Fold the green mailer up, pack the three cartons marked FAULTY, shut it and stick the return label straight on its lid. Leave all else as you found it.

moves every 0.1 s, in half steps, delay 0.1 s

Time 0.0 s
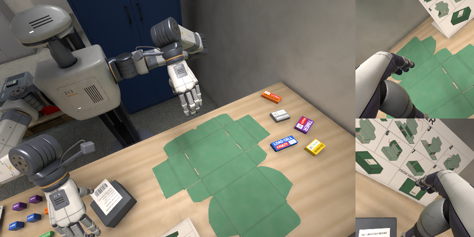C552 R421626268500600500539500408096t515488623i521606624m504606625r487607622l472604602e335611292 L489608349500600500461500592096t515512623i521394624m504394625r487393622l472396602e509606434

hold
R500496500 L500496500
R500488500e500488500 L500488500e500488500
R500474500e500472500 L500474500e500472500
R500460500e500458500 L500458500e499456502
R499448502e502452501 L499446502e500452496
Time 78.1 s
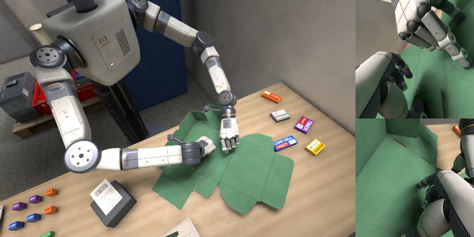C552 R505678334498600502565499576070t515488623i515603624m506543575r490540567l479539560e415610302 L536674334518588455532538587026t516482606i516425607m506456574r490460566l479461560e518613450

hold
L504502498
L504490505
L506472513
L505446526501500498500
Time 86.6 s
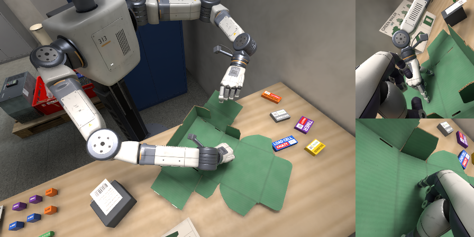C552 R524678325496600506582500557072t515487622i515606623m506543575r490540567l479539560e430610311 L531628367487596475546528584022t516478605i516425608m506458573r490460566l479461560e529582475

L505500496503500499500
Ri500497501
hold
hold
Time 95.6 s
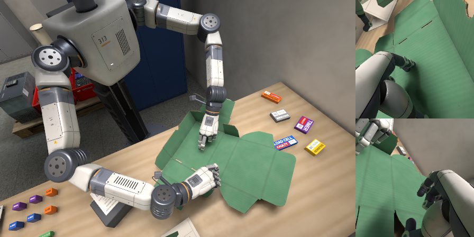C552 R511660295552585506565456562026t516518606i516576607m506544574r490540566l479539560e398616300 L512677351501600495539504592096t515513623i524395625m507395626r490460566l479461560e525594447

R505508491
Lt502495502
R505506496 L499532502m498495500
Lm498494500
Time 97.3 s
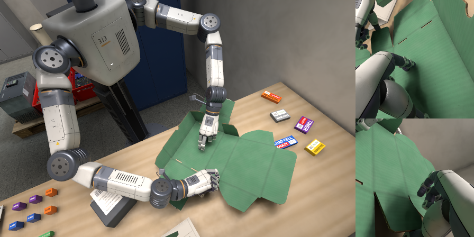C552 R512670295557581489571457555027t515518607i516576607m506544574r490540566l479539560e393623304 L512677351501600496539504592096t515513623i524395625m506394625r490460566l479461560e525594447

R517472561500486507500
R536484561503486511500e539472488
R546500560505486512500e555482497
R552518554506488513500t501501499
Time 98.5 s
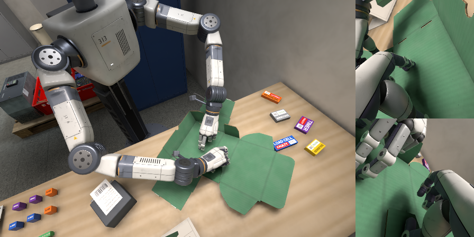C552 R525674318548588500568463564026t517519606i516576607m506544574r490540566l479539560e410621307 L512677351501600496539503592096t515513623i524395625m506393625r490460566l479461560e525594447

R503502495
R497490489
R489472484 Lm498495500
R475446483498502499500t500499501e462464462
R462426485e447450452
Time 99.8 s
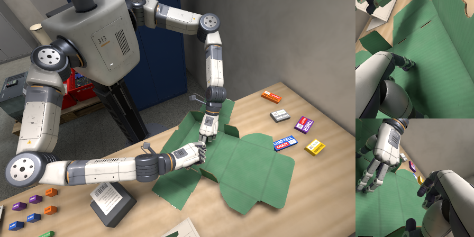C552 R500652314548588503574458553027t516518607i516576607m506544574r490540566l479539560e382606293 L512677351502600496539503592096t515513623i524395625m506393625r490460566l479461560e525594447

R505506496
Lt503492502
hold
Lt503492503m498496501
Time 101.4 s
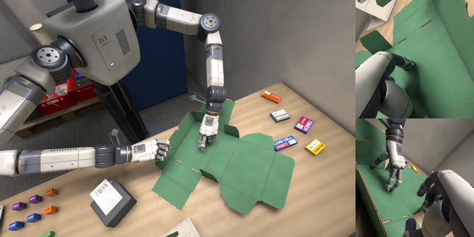C552 R464654324551586508584448518027t516518607i516576607m506544574r490540566l479539560e353586293 L512677351501600496539503592096t515513622i524395625m506393625r490460566l479461560e525593446

R489592503505516491500 Lt502494501
R540590475502502497500
R562562462502492501500
R565520461502480501500e555510486 Lt503495501m499498501
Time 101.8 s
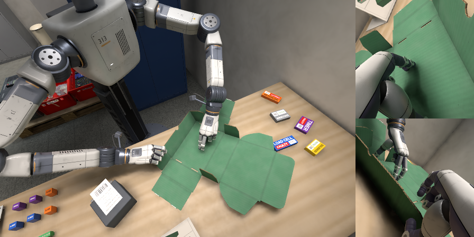C552 R462669325556582505582443508027t516518607i516576607m506544574r490540566l479539560e354592293 L512677351501600496539503592096t515513622i524395625m506393625r490460566l479461560e525594446

R560494473500470500500e563484479
R558484481500462500500e581462473 Lt502496501
R565480496500452500500
R572478512501440503500
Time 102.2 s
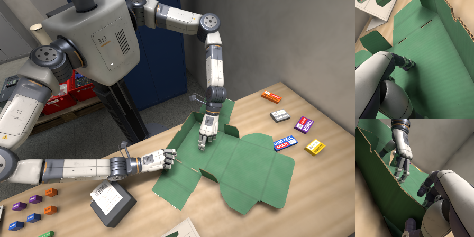C552 R472668321554582516579443525027t517517607i516576607m506544574r490540566l479539560e366591290 L512677351502600496539503592096t515513622i524395625m506393625r490460566l479461560e525593446

R567482537500434504500t499501499e632460489 Lt502495501m498499502
R554490558500432507500e623474500
R534504576503438511500e608496510 Lm498499501
R520512581503444515500e596500515
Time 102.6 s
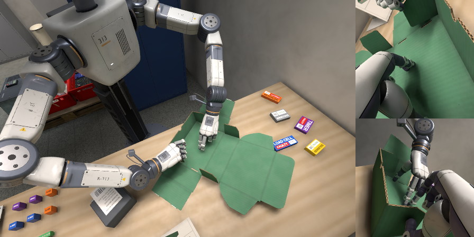C552 R483664330541583536563445555027t516518606i516576607m506544574r490540566l479539560e389583287 L512677351501600496539504592096t515513622i524395625m507393626r490460566l479461560e525593447

R503524581501454522500t501501500e574506516
R490532576500464523500e558514516
R486530555499478518500 Lt501495501
R491518527
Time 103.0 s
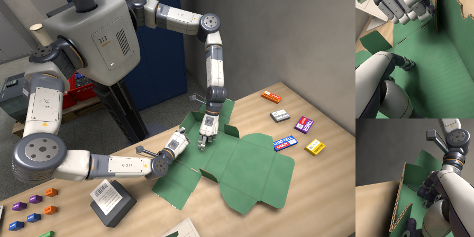C552 R482668346518587545551452571026t516519606i516576607m506544574r490540566l479539560e405584290 L512677351501600496539503592096t515513622i524395625m506393625r490460566l479461560e525593446

R498508503501498503500
hold
hold
hold
R507500488501502498500 Lm498500501
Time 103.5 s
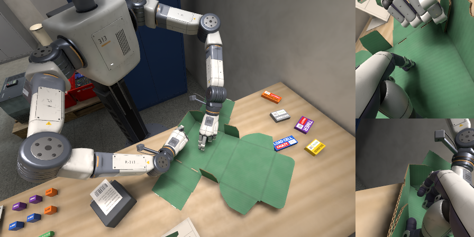C552 R481669348515588546550453573026t516519606i516576607m506544574r490540566l479539560e407584291 L512677351501600496539503592096t515513622i524395625m506393625r490460566l479461560e525593446

R514492476501506494500
R517470464502510492500t500499500
R512444460502510492500t500499501
R506422462502510492500
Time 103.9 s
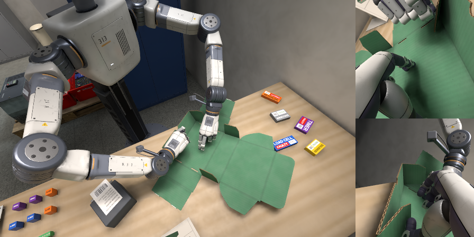C552 R482666344520587545552451570026t516519606i516576607m506544574r490540566l479539560e405584290 L512677351501600496539503592096t515514622i524395625m506393625r490460566l479461560e525593446

R502414464501508494500
R502434473
R505466484501502498500t500500499
R504494493
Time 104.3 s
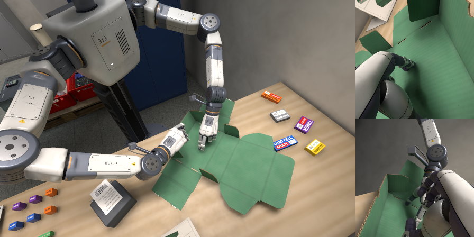C552 R482651339526586545553449568027t516518607i516576607m506544574r490540566l479539560e397575288 L512677351501600496539503592096t515514622i524395625m506393625r490460566l479461560e525594446

Lm499500502
hold
hold
hold
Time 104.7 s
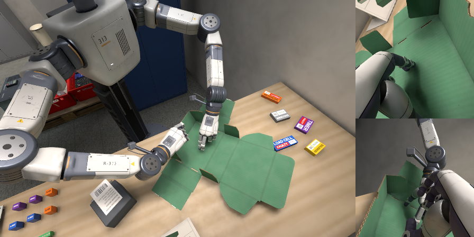C552 R483650338526585545553448567026t516518606i516576607m506544574r490540566l479539560e396575288 L512677351501600496539503592096t515514622i524395625m506393625r490460566l479461560e525593446

hold
hold
hold
hold
hold
hold
Lm499500501
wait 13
Lm499501502
R500504488499500502500
R486502457492502502500e472496497
R468500421485504503500e441492493
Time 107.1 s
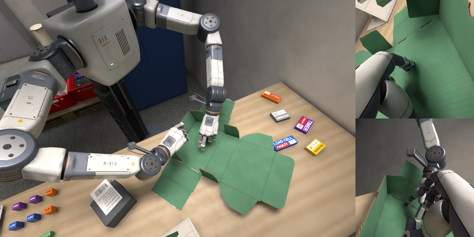C552 R482650338526586545553449568026t516518606i516576607m506544574r490540566l479539560e396575288 L512677351501600496539503592096t515514622i524395625m506393625r490460566l479461560e525593446

R456498397482504503500e431490492
R454500396484504504500e433494495 L499528502m498501501
R461506405489502503500e447506499 L500510500e497510494
R464516416 L504488493506498501500e502480489
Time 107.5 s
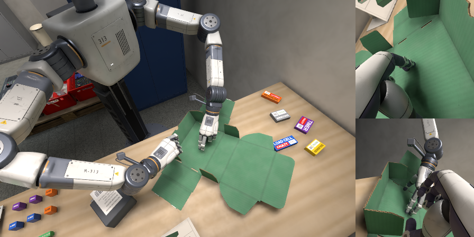C552 R475650322526590535555457571026t516518606i516576607m506544574r490540566l479539560e385573286 L512677351501600496539503592096t515514622i524395625m506393625r490460566l479461560e525594447

R466520427499500502500 L518468478504492500500
R464520430 L536452463503486499500t500499500
R464524435 L551456449503482499500t499503500m501500499
R464534439 L563472440500480500500
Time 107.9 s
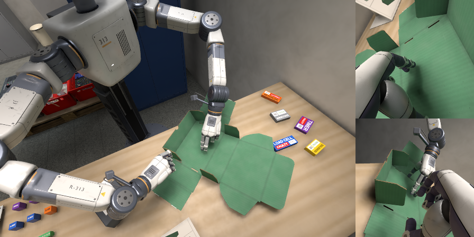C552 R468653307525591532556459572026t516518606i516576607m506544574r490540566l479539560e379576287 L515673348501600498535502594096t516509623i524395625m505394626r490460566l479461560e525589444

R466542443 L567496433500478500500m501499499
R468546444 L563518437500480500500
R473550459 L540538456501486498500
R480556479 L519550479
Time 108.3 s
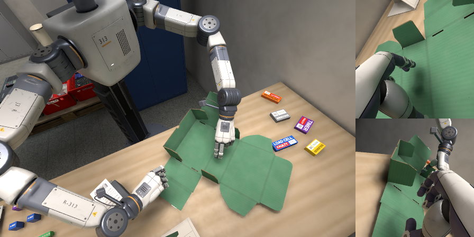C552 R461660295525591532556459572026t516518606i516576607m506544574r490540566l479539560e378580287 L527670336501600499522501597096t515512623i524395625m506394625r490460566l479461560e521591434

R484562495 L505552496
R489564503 L502546501
R491566504 L500534500500500500500
R494564506
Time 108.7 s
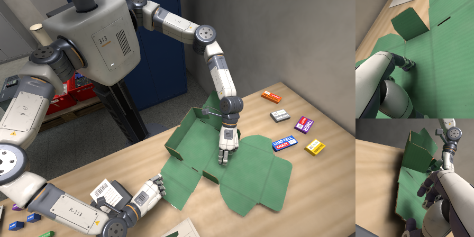C552 R458671293525591532556459572026t516518606i516576607m506544574r490540566l479539560e381586287 L529677333502600497519502598096t515512623i524395625m507394624r490460566l479461560e517598429

R510544518 L501530503m500499501
R528518531 L500530504
R545486531t501500500e515484497
R554460515 Lt500497501m499497502
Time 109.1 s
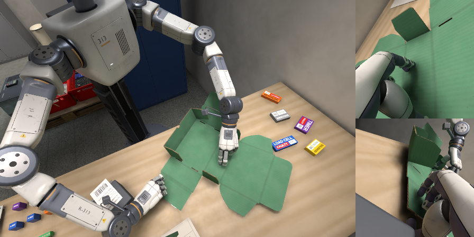C552 R458678296525591532556459572027t516518606i516576607m506544574r490540566l479539560e384590288 L529677332502600496519503598096t515514622i524395625m507395624r490460566l479461560e517598429

R562432497t500500501 L500530504t501497501
R563418491 Lm499496502
R569414497t499501500 Lt501496501
R574418504t499501499
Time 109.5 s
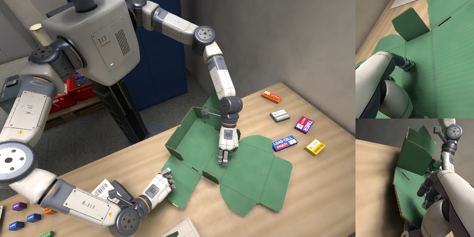C552 R468667298525591532556459572027t517517607i516576607m506544574r490540566l479539560e387584287 L529677332502600496519504598096t515514622i524395625m507396625r490460566l479461560e517599430

R580424517t499501499 Lt501496501m499495501
R583430528
R583440540t499501500e546468504 Lt501495501m499495501
R580450549e543468507
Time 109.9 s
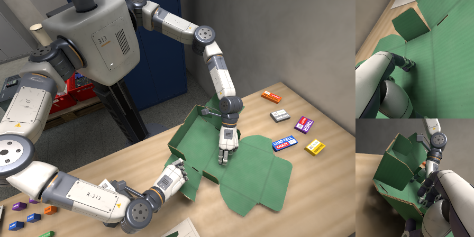C552 R482652301525591532556459572027t517518606i516576607m506544574r490540566l479539560e393578287 L529677333502600496519504598096t515513622i524395625m507395626r490460566l479461560e517598430

R575460565t499501500e543472507 Lt501495501m499495501
R570472574e541478510
R568486582 Lm498495500
R561496578
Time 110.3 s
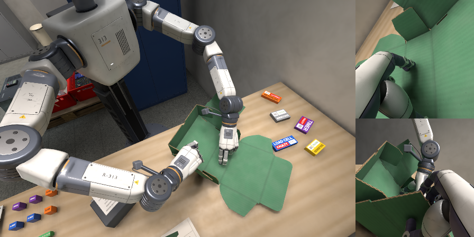C552 R495643313525592532556460572027t516518607i516576607m506544575r490540566l479539560e402573289 L530677333502600496519504598096t515512623i524395625m507394626r490460566l479461560e517598430

R543500553
R523500525t500505498
Rt500507496
R504500498
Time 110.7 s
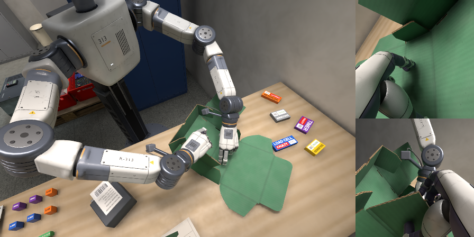C552 R502643324524592531557461572033t516513609i516576607m506546577r490540566l479539560e408572290 L530677333502600496519503598096t515513622i524395625m507394626r490460566l479461560e517598430

R493498480t499509495 Lm497494500
R480492458t500509494
R466478427t500509494m501496497
R460460407501500498500
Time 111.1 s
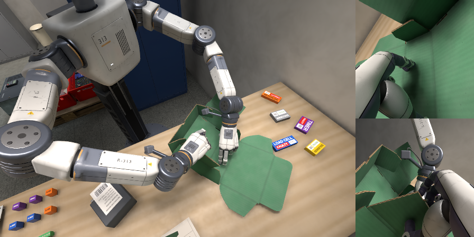C552 R501642321524592531556460573029t517517607i516576607m506546576r490540566l479539560e406572290 L529677333502600496519503598096t515512622i524395625m507394625r490460566l479461560e517598430

R464440400486500501500m501496497
R473432408473498503500t499498501m500499500 Lm498494500
R490442434470498503500t499495503m499501501
R497468461479498504500t500494503
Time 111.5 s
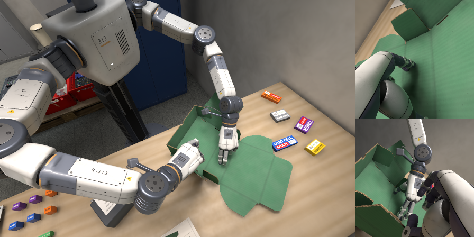C552 R493631305525594524556466576020t517524603i516576607m507542573r490540566l479539560e398565288 L529677333502600496519503598096t515512622i524395625m506394625r490460566l479461560e517598430

R504490481
hold
R507506492500500500500
R506506494
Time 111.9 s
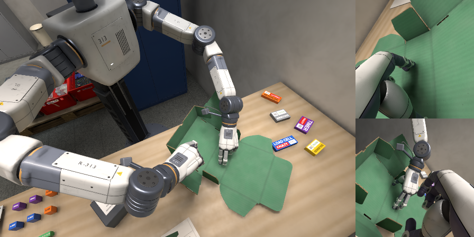C552 R492626300523596515556474579026t517518606i516576607m506543574r490540566l479539560e397560289 L529677333502600497519503598096t515512622i524395625m506393625r490460566l479461560e517598429

hold
Lm498495500
hold
hold
hold
hold
Lm498496500
hold
hold
Lm498496500
Lt502496501
hold
hold
Lm499496500
hold
hold
Lm499497501
hold
Lm498497501
hold
hold
hold
hold
Lm498497501
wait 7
Lm498498502
hold
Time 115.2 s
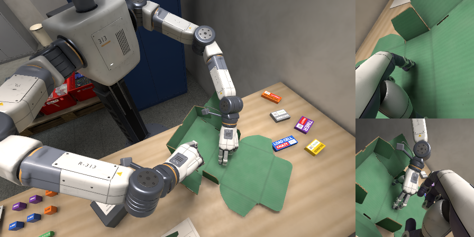C552 R493627300524596515556474579026t517518606i516576607m506543574r490540566l479539560e397560289 L529677333502600497520503598096t515512622i524395625m506393625r490460566l479461560e517598429

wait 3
Lm498498500
hold
hold
Rt500500501i500500502
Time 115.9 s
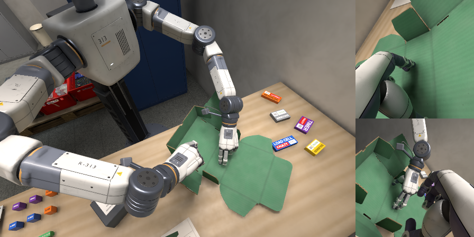C552 R493627300524596515556474579026t517518606i516576607m506543574r490540566l479539560e397560289 L529677333502600496520503598096t515512622i524395625m506394625r490460566l479461560e517598430

Rt500497507i500505509m500501508
Rt502489514i502516516m499509528
Rt501478516i505525515m499535546
Rt499476510i505522507m500559540
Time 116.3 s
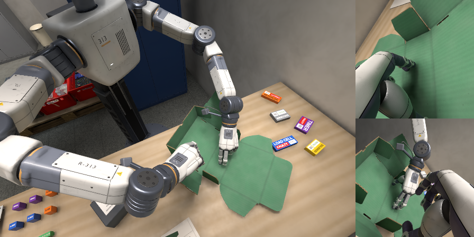C552 R493627300524596515556474579041t518511617i517588621m505546594r490540566l479539560e397560289 L529677333502600497520503598096t515512622i524395625m506393625r490460566l479461560e517598429

Rt499482503i506511501m501547522
Rt498492499i504504499m502528503 Lm499498501
Rt498496499m501512500
hold
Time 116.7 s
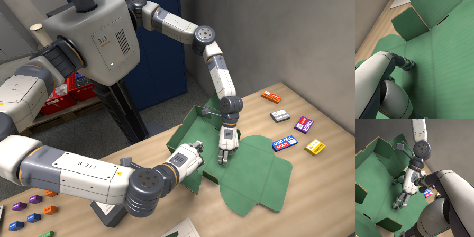C552 R493627300524596515556474579096t516490624i524605625m506601625r490540566l479539560e397560289 L529677333502600497520503598096t515512622i524395625m506393625r490460566l479461560e517598429

Rm500504500
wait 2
R510514494496498500500t500507502i500493501m500493500 L498506503
R515524495491498499500t500512502i500488501m500488500 L496480507
R516530496488496500500i500490500m500488500 L492456509504502500500t501497500m499499500
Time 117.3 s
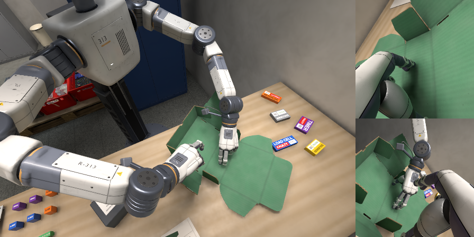C552 R493627300524596514555475579096t515489623i524602625m506605625r490540566l479539560e397560289 L529677333502600497519503598096t515511623i524395625m506393625r490460566l479461560e518598430

R512528500489496498500t500511500m500488500 L486442515502506501500t499502500
R508524502488498497500t500509499i500494499m500488500 L471450529500510500500t499504500m501501500
R508524502488498497500t500508499i500490499m500488500 L457466545500514500500m501502500
R512526500487498499500t500510500i500489500m500488500 L450478549500516500500
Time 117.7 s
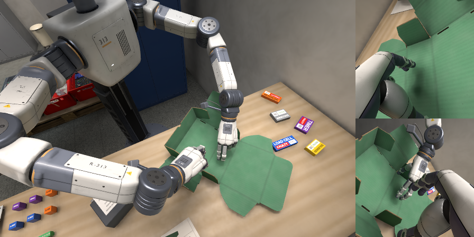C552 R496632299524597508553480582071t515504625i524591626m506589625r490540566l479539560e400561289 L527668336502600498523501597096t515511623i524395625m505392626r490460566l479461560e522590434

R514528499487498499500t500512500i500488500m500488500 L451484552502518501500
R514528499488498497500t500511500i500490500m500495500 L449494551502518501500
R512524500489498498500t500508500i500495500m500495500 L447506550502516501500
R507518500492498498500t500502500i500497500 L456524539500512500500
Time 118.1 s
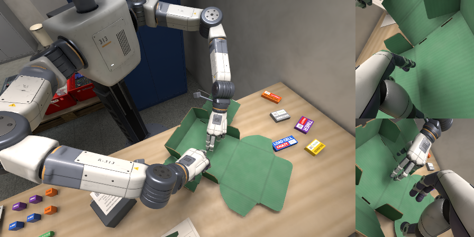C552 R498637299525597499552487584043t515517624i524576625m506575625r490540566l479539560e403562290 L517665346502600498533501594096t515512623i524395625m506394626r490460566l479461560e526585443

Rt500499500i500499500m500499500 L469538526
Rt500506499i500495499m500496499r500500499l500500499 L481548517501504503500
Rt500502500i500499500m500499500r500501500l500501500 L484548511
Rt500507499i500497500m500496499r500500499l500500499 L491542507
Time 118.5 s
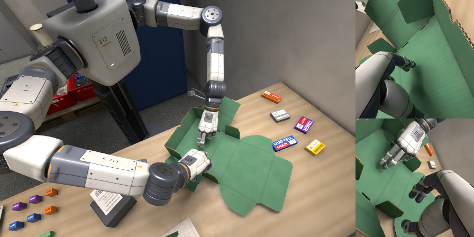C552 R499640299526596496551489585038t515520624i524572625m506572625r490540566l479539560e404562290 L510671352501600498539501592096t515512623i524395625m506394626r490460566l479461560e526587447

Rt500499500i500502500m500502500r500500501l500500501 L496536502
Ri500501500 L500534500
L500532500
L501532503m500499500
